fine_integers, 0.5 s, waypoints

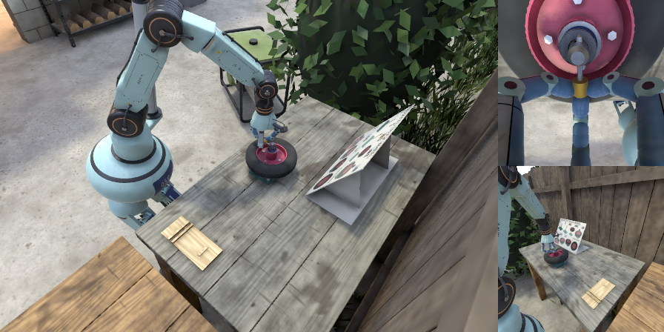R 412 161 965, 1 0 -100, -79 -61 -1, 7, tips 0 -15 131, 12 7 132, -5 3 128. Base. Camera 626 -674 1769, -20 64 -74, 95 32 2
41223,16078,96484,-28113,13907,-121,722,0,-1505,13137,1222,674,13205,-523,257,12818,0,0,0

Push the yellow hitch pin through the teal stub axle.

42427,15643,96484,-28104,13917,-137,0,0,-835,12736,427,-278,12462,-421,121,12712,-101,0,0
